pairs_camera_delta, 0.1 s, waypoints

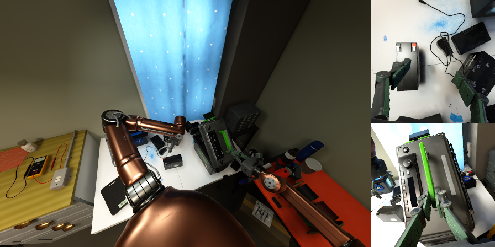R 285 167 777, -43 -39 82, 89 -33 31, 11. L -114 166 960, -30 63 71, 3 -74 67, 99. Camera 1010, 0 -68 -74

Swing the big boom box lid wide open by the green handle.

R: position x=+18 y=+32 z=-18 rotation rx=+14.9 ry=-5.1 rz=+5.0 grip=-11 | L: position x=+9 y=+59 z=-26 rotation rx=-0.2 ry=-9.2 rz=-9.8 grip=-3
